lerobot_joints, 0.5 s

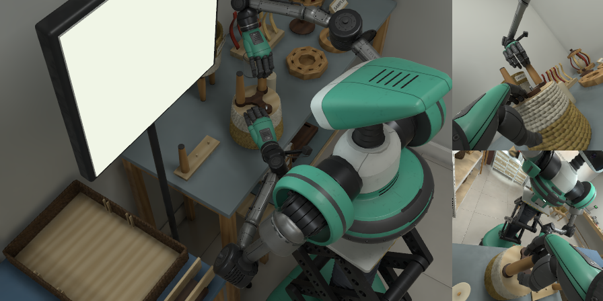R joints 110 20 -113 45 140 -115 -132, 523 -176 243, -1 1 -100, -94 35 2, 37, tips 15 21 125, 22 72 125, 4 73 125, -12 73 122, -28 75 110. L joints 29 32 -68 121 138 44 -102, 441 -79 115, 64 -41 -65, -59 28 -76, 78, tips 15 0 124, 21 -94 125, 4 -93 125, -12 -94 121, -28 -95 107. Torso joints 275. Base. Camera -350 832 1506, 45 -43 -78, -72 -69 -4
{"right_j1.pos": 110.2, "right_j2.pos": 20.0, "right_j3.pos": -112.8, "right_j4.pos": 44.8, "right_j5.pos": 139.5, "right_j6.pos": -115.2, "right_j7.pos": -132.1, "right_grip.pos": 38, "right_thumb_x.pos": 15.1, "right_thumb_y.pos": 21.1, "right_thumb_z.pos": 124.5, "right_index_x.pos": 21.5, "right_index_y.pos": 72.4, "right_index_z.pos": 125.2, "right_middle_x.pos": 4.4, "right_middle_y.pos": 72.9, "right_middle_z.pos": 125.2, "right_ring_x.pos": -12.4, "right_ring_y.pos": 72.9, "right_ring_z.pos": 121.5, "right_little_x.pos": -28.0, "right_little_y.pos": 74.5, "right_little_z.pos": 109.7, "left_j1.pos": 28.6, "left_j2.pos": 32.0, "left_j3.pos": -67.6, "left_j4.pos": 121.1, "left_j5.pos": 138.0, "left_j6.pos": 44.3, "left_j7.pos": -102.1, "left_grip.pos": 81, "left_thumb_x.pos": 15.2, "left_thumb_y.pos": -0.3, "left_thumb_z.pos": 124.1, "left_index_x.pos": 21.2, "left_index_y.pos": -93.5, "left_index_z.pos": 125.4, "left_middle_x.pos": 4.0, "left_middle_y.pos": -93.4, "left_middle_z.pos": 125.5, "left_ring_x.pos": -12.3, "left_ring_y.pos": -93.7, "left_ring_z.pos": 121.3, "left_little_x.pos": -28.0, "left_little_y.pos": -95.4, "left_little_z.pos": 106.8, "t1.pos": 274.8, "forward.pos": 0.0, "left.pos": 0.0, "turn_left.pos": 0.0}

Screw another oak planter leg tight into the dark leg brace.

{"right_j1.pos": 118.0, "right_j2.pos": 8.9, "right_j3.pos": -141.5, "right_j4.pos": 40.3, "right_j5.pos": 155.6, "right_j6.pos": -116.3, "right_j7.pos": -155.9, "right_grip.pos": 38, "right_thumb_x.pos": 15.4, "right_thumb_y.pos": 20.6, "right_thumb_z.pos": 124.7, "right_index_x.pos": 21.5, "right_index_y.pos": 71.7, "right_index_z.pos": 125.2, "right_middle_x.pos": 4.4, "right_middle_y.pos": 72.9, "right_middle_z.pos": 125.2, "right_ring_x.pos": -12.4, "right_ring_y.pos": 73.0, "right_ring_z.pos": 121.5, "right_little_x.pos": -27.9, "right_little_y.pos": 74.7, "right_little_z.pos": 109.7, "left_j1.pos": 28.8, "left_j2.pos": 32.0, "left_j3.pos": -67.7, "left_j4.pos": 120.6, "left_j5.pos": 139.4, "left_j6.pos": 44.4, "left_j7.pos": -102.5, "left_grip.pos": 67, "left_thumb_x.pos": 15.2, "left_thumb_y.pos": 0.2, "left_thumb_z.pos": 124.7, "left_index_x.pos": 21.9, "left_index_y.pos": -93.0, "left_index_z.pos": 125.6, "left_middle_x.pos": 3.7, "left_middle_y.pos": -82.2, "left_middle_z.pos": 125.9, "left_ring_x.pos": -12.0, "left_ring_y.pos": -93.7, "left_ring_z.pos": 121.4, "left_little_x.pos": -28.0, "left_little_y.pos": -95.3, "left_little_z.pos": 106.8, "t1.pos": 274.2, "forward.pos": 0.1, "left.pos": 0.0, "turn_left.pos": 0.0}
